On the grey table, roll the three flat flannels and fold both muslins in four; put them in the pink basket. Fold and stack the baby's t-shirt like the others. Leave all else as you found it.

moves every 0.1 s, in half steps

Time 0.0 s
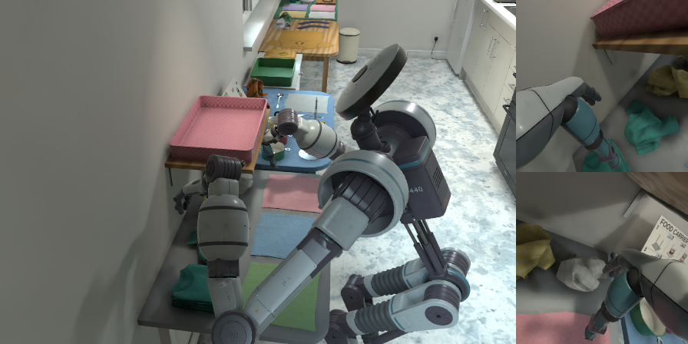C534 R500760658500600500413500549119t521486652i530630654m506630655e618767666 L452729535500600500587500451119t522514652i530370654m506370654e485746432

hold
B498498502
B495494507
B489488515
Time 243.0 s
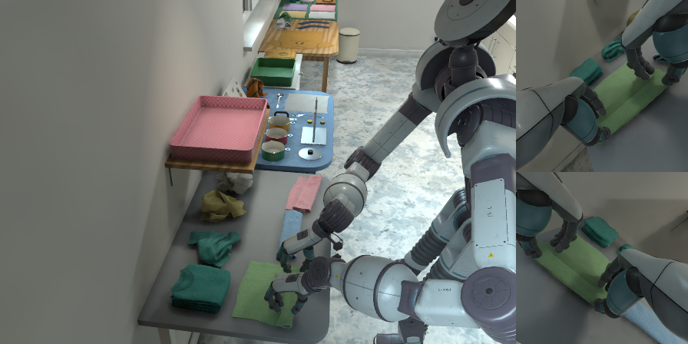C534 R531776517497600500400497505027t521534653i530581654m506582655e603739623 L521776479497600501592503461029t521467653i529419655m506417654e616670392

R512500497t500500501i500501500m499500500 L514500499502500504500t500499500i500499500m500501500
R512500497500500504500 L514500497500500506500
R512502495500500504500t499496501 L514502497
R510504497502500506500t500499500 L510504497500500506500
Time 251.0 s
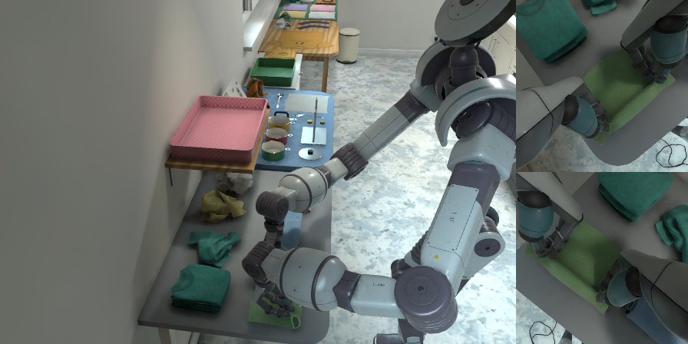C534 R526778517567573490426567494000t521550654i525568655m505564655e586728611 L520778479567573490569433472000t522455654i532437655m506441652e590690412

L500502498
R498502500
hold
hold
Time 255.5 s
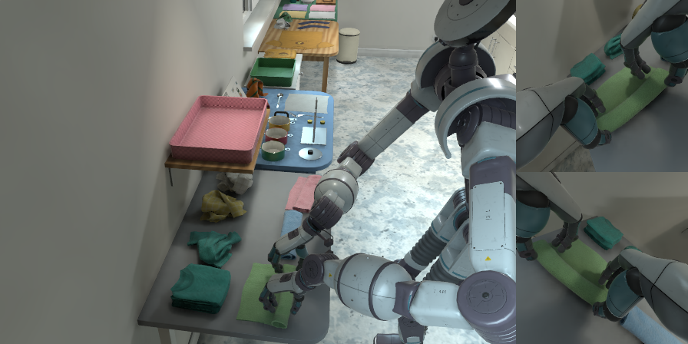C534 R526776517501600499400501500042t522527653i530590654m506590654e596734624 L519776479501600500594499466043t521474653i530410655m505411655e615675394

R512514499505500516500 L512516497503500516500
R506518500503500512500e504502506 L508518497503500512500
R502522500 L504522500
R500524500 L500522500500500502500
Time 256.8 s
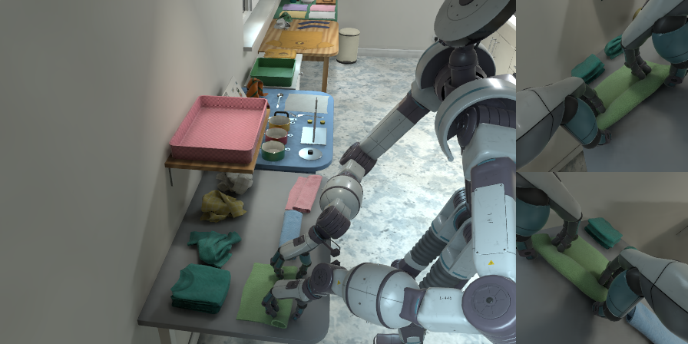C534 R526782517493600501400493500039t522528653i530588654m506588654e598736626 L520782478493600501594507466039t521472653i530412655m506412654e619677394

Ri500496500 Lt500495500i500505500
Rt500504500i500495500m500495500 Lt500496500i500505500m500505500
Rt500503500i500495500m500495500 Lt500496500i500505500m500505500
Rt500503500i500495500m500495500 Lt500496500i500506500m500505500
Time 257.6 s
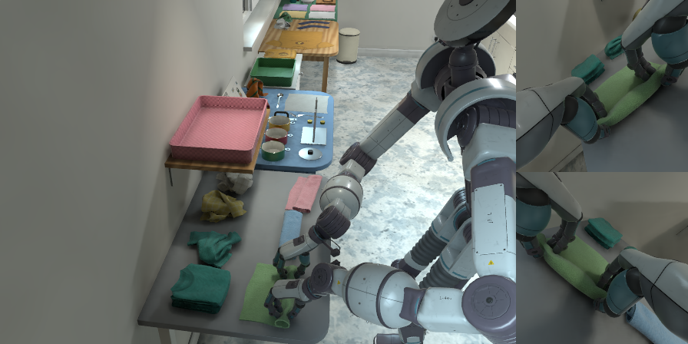C534 R526782517493600501400493500020t522536653i530577655m506576655e598736626 L519782479493600501594507466017t522462653i530425655m506424654e619677394

Rt500504500i500494500m500495500 Lt500495500i500507499m500504500
Rt500504500i500494500m500495500 Lt499495500i500507500m500504501
Rt500505500i500493500m500494500 Lt499495500m500504501
Rt500505500i499492499m500494500 Lt500494499i500507499m500505500
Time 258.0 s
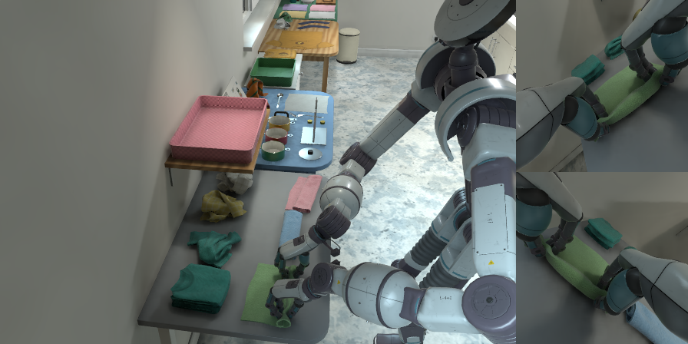C534 R526782517493600501400493500012t522539654i530572656m506570655e598736626 L519781479493600501594507466008t522458654i530430656m506429655e619677394

Rt500506500i499491499m500494500 Lt500493499i500505499m500506499
Rt500505499i500496499m500493499 Lt500498499i499503499m500506499
Rt500503499i500498499m500493499 L502506498m500506499
Rt500511497i500491497m500496497 Lt501486496i499511496m500504498
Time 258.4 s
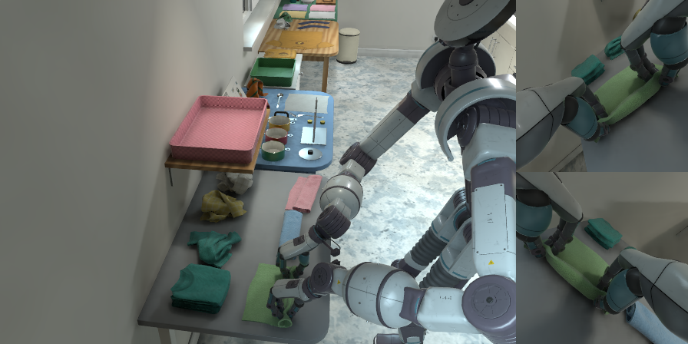C534 R526782517493600501400493500009t522538654i530570656m506565656e598736625 L519781479493600502594507466006t522458654i530431656m505433655e618677394

Rt501523493i499483494m500493495 Lt502474491i499519493m501507496
Rt503534488i499477491m501490494 Lt503465486i499524489m501510494
Rt503535486i498477490m501489495
Li499523490
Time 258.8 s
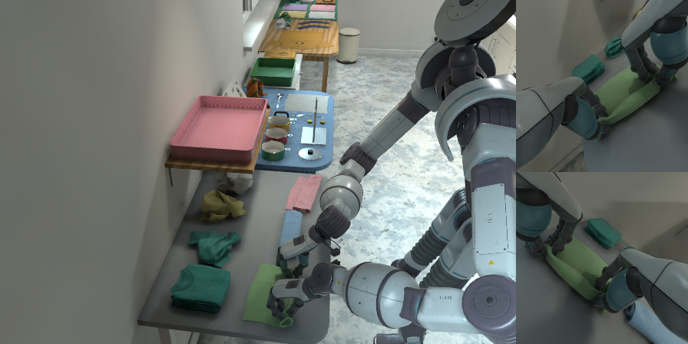C534 R526782517493600501400493500001t525542654i537564655m506562653e598736626 L520781479493600501594507466001t523455653i531433655m506434654e619677394

Rt500535486
Rt500535486i492480491m501492496
hold
Rt501535486i494477490
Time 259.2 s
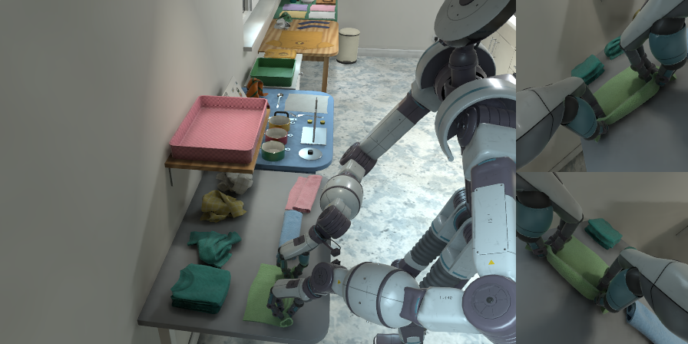C534 R527781517493600501400493500000t523543654i529567655m506561653e598736625 L520781479493600502594507466001t520455653i525432655m505434654e619677394

Li504524490
Ri499475489m500491496
hold
Rt502535485
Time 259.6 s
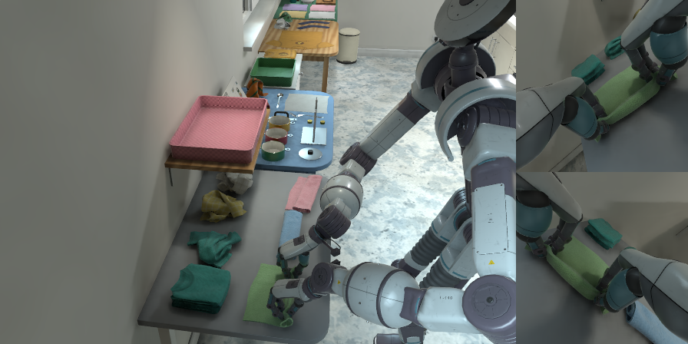C534 R527781517493600501400493500000t523543654i530566656m505560653e598736625 L520781479493600501594507466001t522455653i528433655m506434653e619677394

Rt502536486i498475489
Rm502492496
R508504501t502536485 L510506497
R520504499502498498500t502537485i497475489m502491496 L522504496
R530504496 L532504494
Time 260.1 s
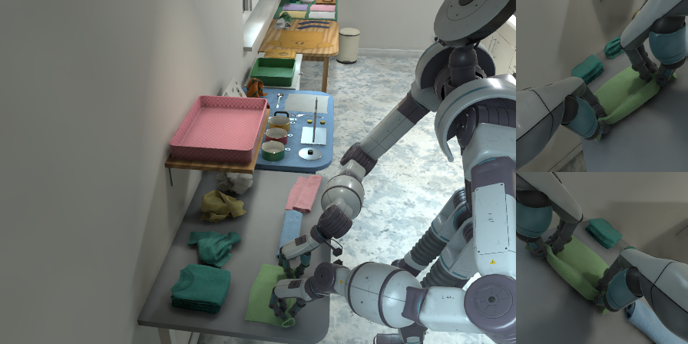C534 R529781517493600501400493499000t524542654i532565656m505560654e599736626 L522781479493600501594507466001t522455653i528433655m506434653e619676393

R532502496 L534502492500498498500m501509496
R530502496500498500500i496475489m501490495 L534502494
R530502496e508502505 L532502494
R528500496500498498500 L532502494500498498500
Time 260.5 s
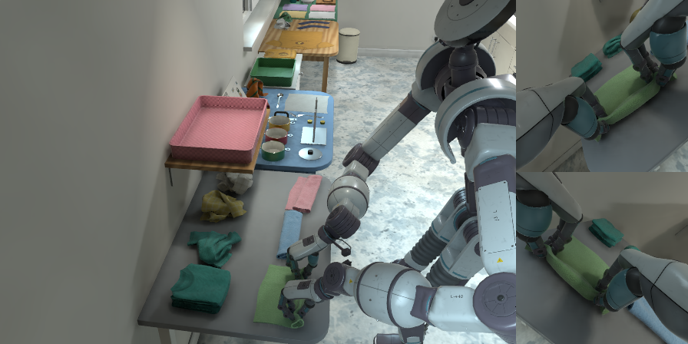C534 R535781516493600501400493498000t524542655i532564656m504559654e601738626 L529781477493600502594507467001t522455653i528433655m506435654e622673391

R530500496t501538484 L532500494
R530500496500498498500 L534500494
R530500496i497475489 L532500494498498498500
R530498496502498498500 L532498494
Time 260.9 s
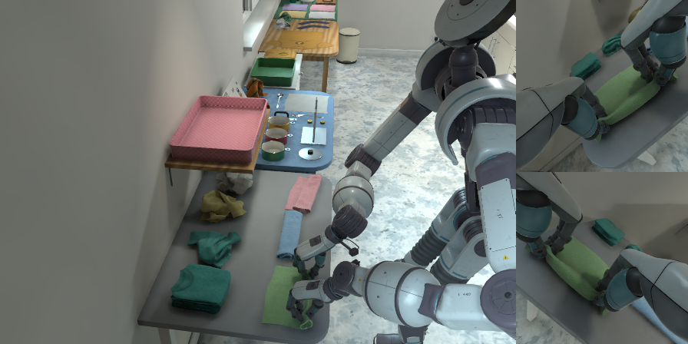C534 R541781515494600500400494497000t523542655i530564655m504559654e604739627 L535781476494600501595506469001t522455653i529433655m506435654e624669390

R528500496 L532500494500498498500t503467486
R516498499499498490500i499475489 L520498495499498490500
R504498502496500478500e490496497 L504498498496500478500
R494494502496500470500 L492494499494500472500
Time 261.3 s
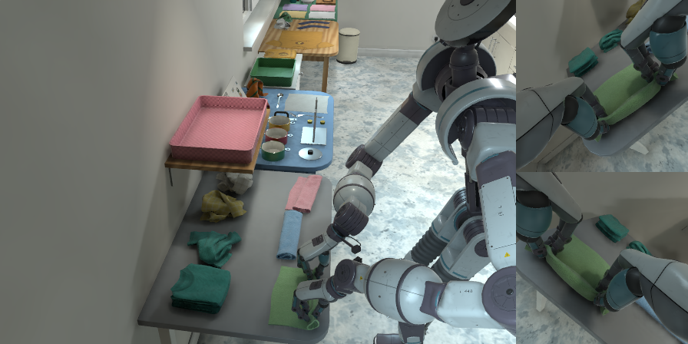C534 R544780514503600499400503497000t523542655i530564655m504558653e604739626 L539780476503600500595497469001t522455653i529433655m506435654e624666389

R490496503496500468500t502539484 L490496499496500470500
R492494501496500470500 L492496499496500470500
R494494500496500470500 L494494498496500468500
R490496503496500468500 L492494501496500468500t503466486
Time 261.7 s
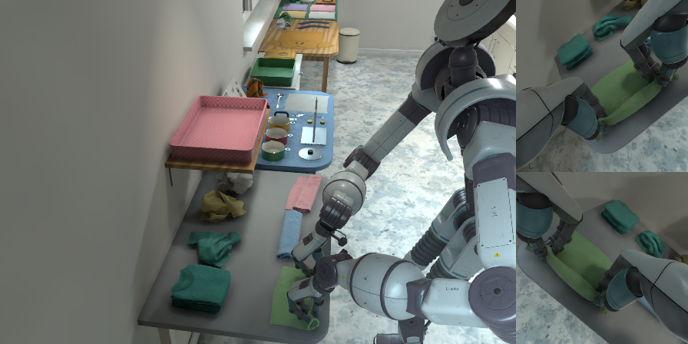C534 R544779514524597496403524496000t523541655i530564655m504558653e602738624 L538779476524597497592476470001t522456654i529434655m506436653e619669391

R486498505496500466500 L488496501496500466500i500523490
R484496503496500466500e477486484 L484498501496500466500
R484498503496500466500 L484498501494500466500t503466486m501508496
R484498503496500466500 L486498501494502466500
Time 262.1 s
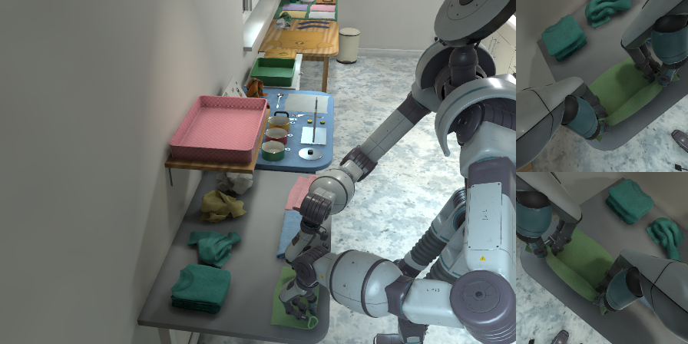C534 R542778515545589494411545495000t523541655i530563655m504558653e598736620 L537778476545589494585455471000t523456654i530434655m506436653e612676395

R486500503496500466500 L488500503496502464500i498523490
R484498503496500466500e467482484 L484498503496500466500m500508496
R480500505494500466500e454468495 L480500503496500466500
R478502504494500466500e448462500 L480504501494500466500t502465485
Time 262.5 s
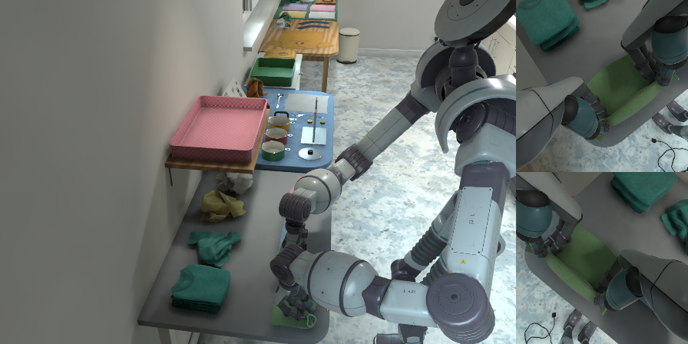C534 R540778515565576491424564493000t523541655i530563655m504558653e592733617 L535778476565576492572436472000t524456654i532435655m506438653e603685402

R478502504494500466500e450460495 L480504503494500466500t502464485
R480504503496500466500e451460491 L482506503494502466500
R480504503496500468500e453460491 L482504503496502468500
R484502503496500478500e467472492 L486502501496500478500
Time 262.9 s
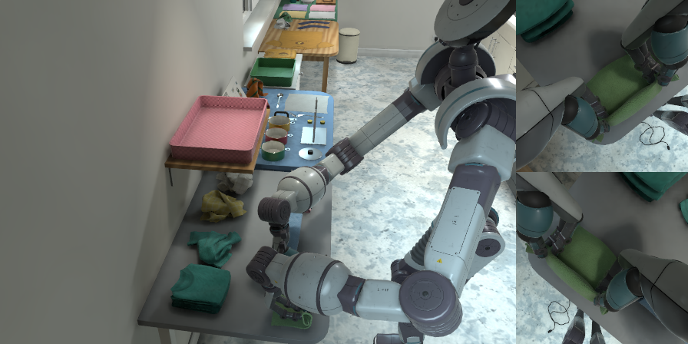C534 R537778515580559489440579491000t523541655i530563655m505557653e582725615 L531778477580559489556421474000t523457654i532436655m506438652e593692411

Re486488497
hold
L502498500500502500500
hold
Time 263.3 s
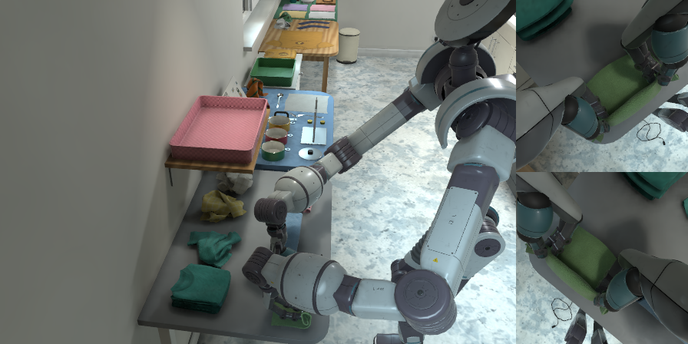C534 R537778516581558489441580491000t523541655i530563655m505557653e580723615 L531778477581558489554420475000t523457654i532436655m506438652e591694413

hold
R492500501 L492502499
R486500501500500502500 L486502501500500504500
R484502503500500504500 L484502501
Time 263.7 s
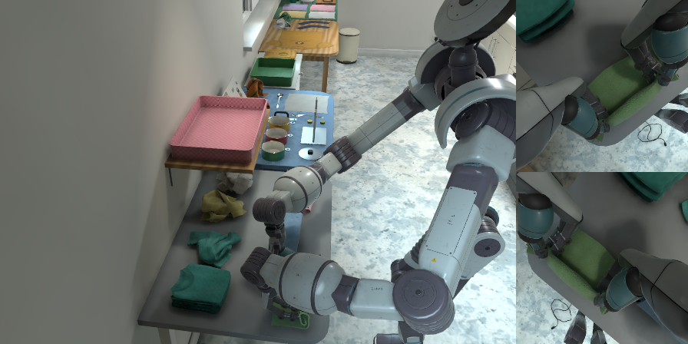C534 R535778516580559489440580491000t523541655i530563655m505557653e580723614 L529778477580559489555421475000t523457654i532436655m506438652e591694414

R484504503500500506500 L484500501500500506500
R484502503500500506500 L484502503
R484500503 L484502503500500504500
R490502503500500502500
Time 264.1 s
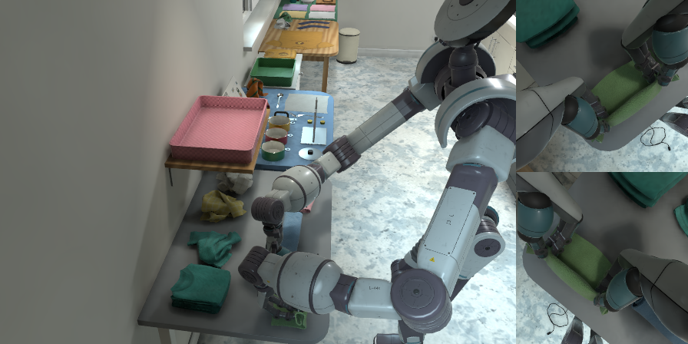C534 R532779516578561489438578491000t523541655i530563655m505557653e579722615 L526779478578561489557422475000t523457654i532436655m506438652e589695415

L496500500500500502500
L500500500
hold
hold
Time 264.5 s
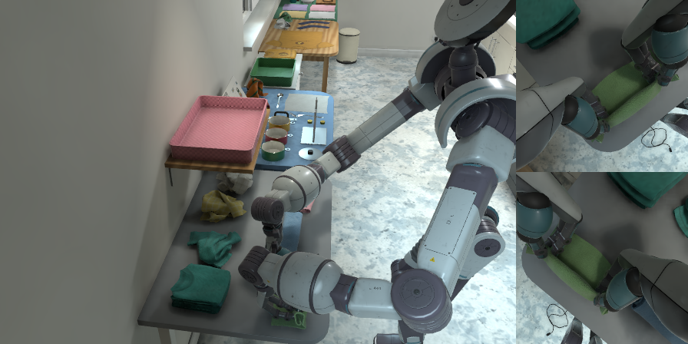C534 R532779516578562489437578491000t523541655i530563655m505557653e579722615 L526779478578562489558422475000t523457654i532436655m506438652e590695415

hold
Rt502535486i499481491m502497497 Lt501468487i497518492m500504498
Rt500515494i500499499m501511501 Lt499488495i498499498m500491501
Rt498491498i501521501m499527503 Lt498510499i498483501m500482502
Rt498481499i501519499m500529502 Lt498519499i499476499m500479501
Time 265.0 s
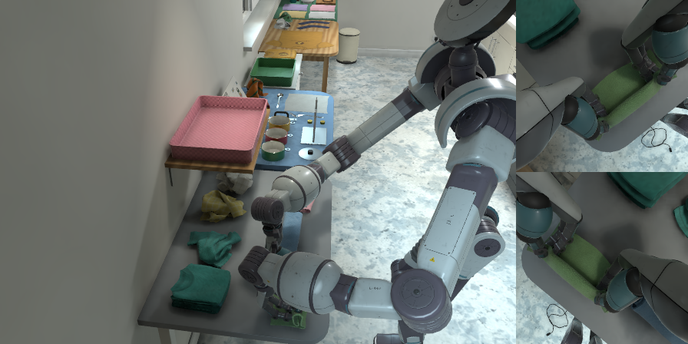C534 R532779516578562489437578491007t523543653i530571656m505570654e579722615 L526779478578562489558422475005t522456653i531429655m506432652e590694415

R498500500t498479500i500523498m501523500 Lt499523500i498477499m500479502
Rt500489500i500513499m502523501 Lt500512500i499488499m500474503
Rt500498500i500506500m501523502 L498508500t500503500m500473503
Rm501524503 Li500497501m500472504
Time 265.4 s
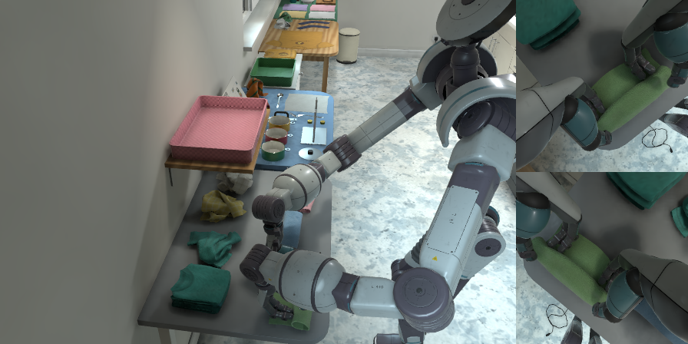C534 R532777516577562489437577492041t521524653i530591654m507581651e578721615 L526777477577562489559423475040t521476653i530410654m506421650e590694414

Rm500524504 Li500497501m500472504
Rt500501500m500525504 Lt500499500m500471504
Rm500526504 Lm499469504
Rm499527505 Lm499468505
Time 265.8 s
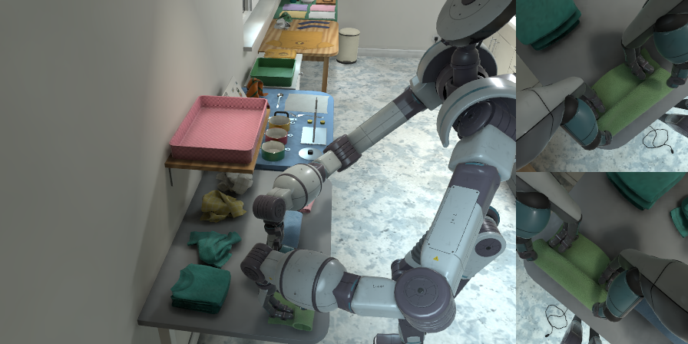C534 R532777516577563489436577492042t521525653i530591655m507584651e578721615 L527777477577563489559423475041t522475653i530409655m506417651e590694414

Rm499528505 Lm499467505
Rm499528504 Lm499466505
Rm499529504 Lm499466504
R492516501m499529504 Lm499465503
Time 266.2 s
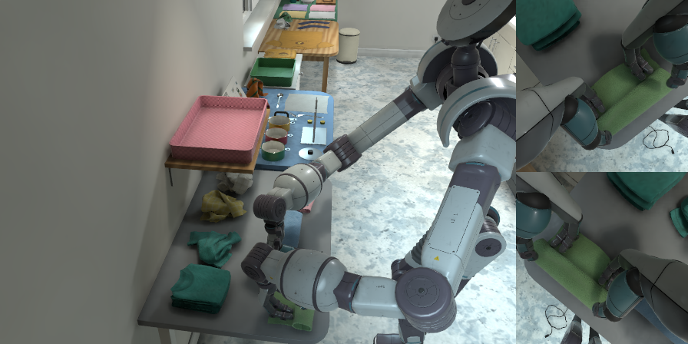C534 R532777516577563489436576492043t521525653i530591655m506587654e578721615 L527777478577563489560424476043t522475653i530408655m506415653e590693414

Rm499530503 L492518499i501500500m499464503
Rm499530503 Lm498463503
Li500501500m498463503
R490516503m499530502 Lm498462502
R492514503500500498500 L494516498502502498500
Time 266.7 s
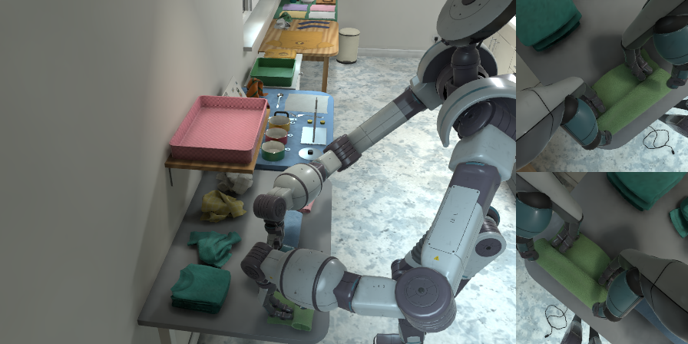C534 R532776516577563489436576492044t521525653i530591655m506589655e578721615 L526776478576564489560424475043t522475653i530409655m506413654e590693414

R494510500500500504500m498530502 L496512498502502502500m498462502
R496508500501500510500 L498510498505500508500m498463501e513486483
R492508503501500516500m498526501 L496508498505500514500
R490508503501500520500m499522500 L492508499505500520500
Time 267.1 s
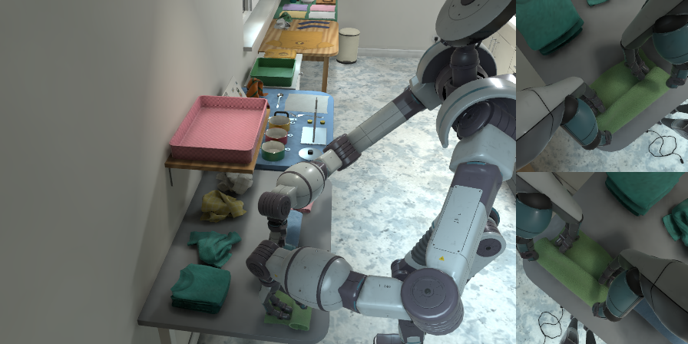C534 R532775516570570490429570492049t521525653i530591655m505599656e579722618 L526775478570570490566430474049t522475653i530409655m505402656e593690410

R490506503504500522500m499517500 L490510501506500522500m499474500
R490506501504500524500m499513501 L490510499506500524500m499479501
R486504501504500526500m499509501 L488508499506500526500m499483501
R486504503504500528500m500504501 L490506499506500526500m499488501
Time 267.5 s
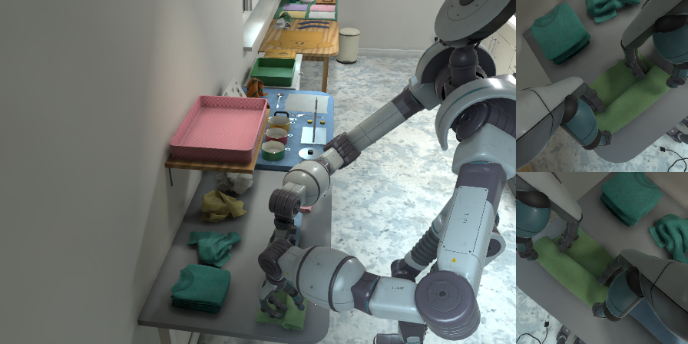C534 R529776517557582492417556494053t521525653i530591655m505606656e580722622 L523776478556583492578444472053t522475653i530409655m505393656e599686405

R488502503504500528500m500500501e502496522 L490504501506502526500m500493501
R492496501504500528500m500495500 L492498501504500526500m500498501
R496488500504500526500m501492499 L496492502504500526500m500503501
R502486500504500524500m501488498 L500486500504500526500m500509500
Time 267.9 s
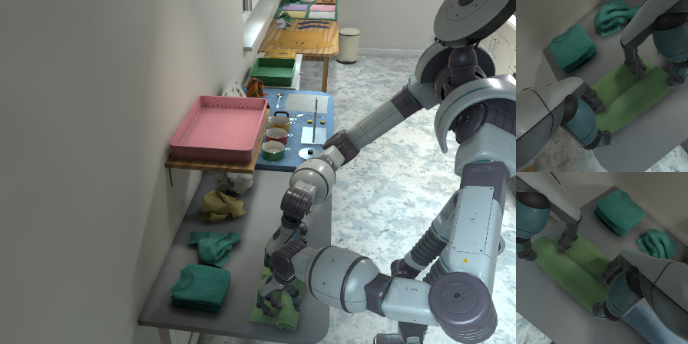C534 R526775517539592495408539496051t521525653i530591655m505603656e580722626 L521775478539592494587461471055t522475653i530409655m505390657e605682400

R506484498502498524500m501489498 L506484500504500524500m501516498
R508488497501498518500m500492499 L506486500503500518500m501515498
R504496500501500510500 L504494500503500510500m501510498
hold
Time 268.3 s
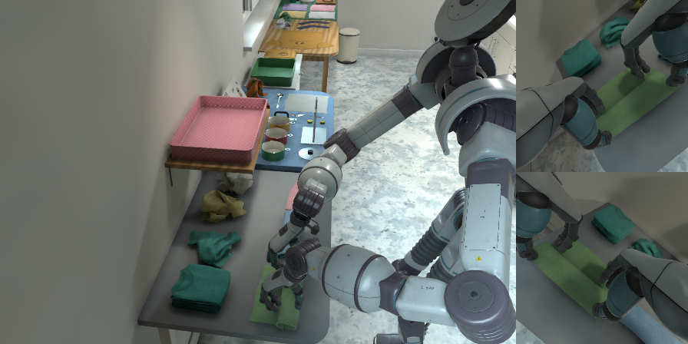C534 R526772517527596496404527496045t521525653i530591655m506591655e581722628 L521772478527596496592473470046t522475653i530409655m506408655e609677396

R500504500
hold
hold
hold
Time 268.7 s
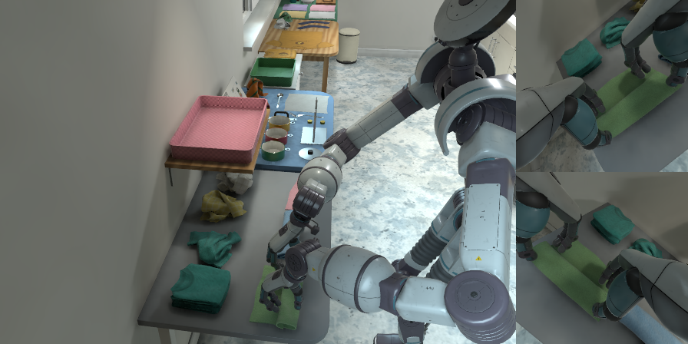C534 R526772517527596496404527496045t521525653i530591655m506591655e581722628 L521772478527596496592473470045t522475653i530409655m506409655e610677396

R504504500 L504504502
L504504502
hold
R502502500
hold
